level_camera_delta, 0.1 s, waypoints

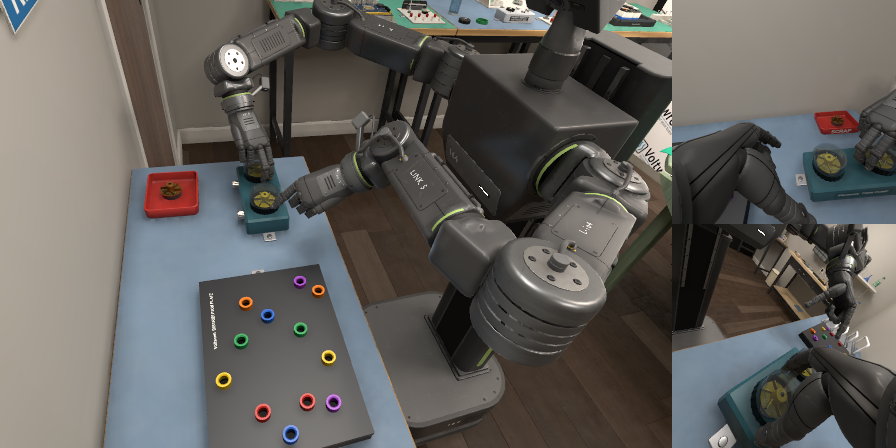R -110 516 697, 0 100 0, 57 0 -82, 69, tips 13 -1 104, 20 80 106, 5 80 106, -8 34 55, -18 33 50. L -12 462 544, -31 82 48, 84 0 54, 61, tips 13 10 103, 12 -89 104, 5 -37 62, -8 -34 55, -18 -33 50. Base. Camera 582, 7 69 72, 99 -11 0

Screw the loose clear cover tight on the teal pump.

R500501500501502500498t499503500i500498500m500498500r500500499l500500499 L500500499500500500499t500500500i500500500m500500500r500500500l500500500 B500500500
